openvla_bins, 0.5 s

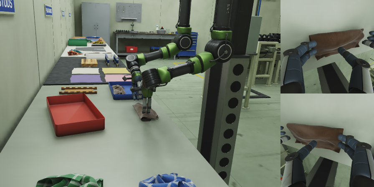R -13 22 1444, 7 100 -6, -31 8 95, 55, tips 0 -37 146, 12 36 146, -12 36 147. L 26 68 1278, -8 79 61, -7 -61 79, 56, tips 0 37 145, 12 -36 146, -12 -36 146. Base. Camera 1316, 4 -96 -29

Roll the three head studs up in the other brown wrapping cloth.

129 130 127 123 139 128 112 128 128 128 128 128 128 128 128 128 128 129 129 134 119 124 113 128 128 128 128 128 128 128 128 128 128 128 128
